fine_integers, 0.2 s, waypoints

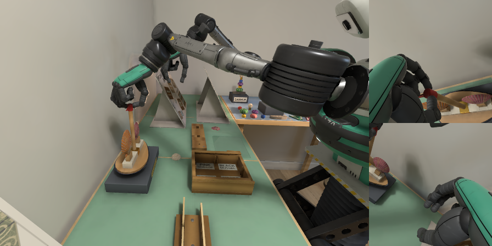R 563 -261 283, 0 0 -100, 99 11 0, 35, tips 15 22 125, 23 71 126, 7 72 125, -10 40 66, -22 39 60. L 682 -57 226, 3 3 -100, -95 -31 -4, 4, tips 18 -33 106, 18 -58 108, 6 -45 63, -10 -43 56, -22 -42 51. Camera 510 427 406, 2 -91 -41, -100 -3 3
56263,-26094,28282,-20991,-23359,11,3457,1497,2191,12495,2341,7116,12567,687,7179,12545,-1023,4034,6618,-2170,3855,5966,68209,-5708,22565,-25064,18249,-59,397,1775,-3291,10615,1841,-5849,10801,644,-4527,6305,-1017,-4333,5630,-2180,-4216,5130

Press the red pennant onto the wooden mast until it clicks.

56394,-26077,28232,-20984,-23354,27,3460,1512,2191,12497,2340,7186,12568,684,7184,12542,-1032,4036,6541,-2124,3868,5898,68195,-5716,21652,-25083,18267,73,0,1875,-4788,9821,2141,-4144,9806,645,-4535,6307,-1037,-4273,5644,-2207,-4202,5158
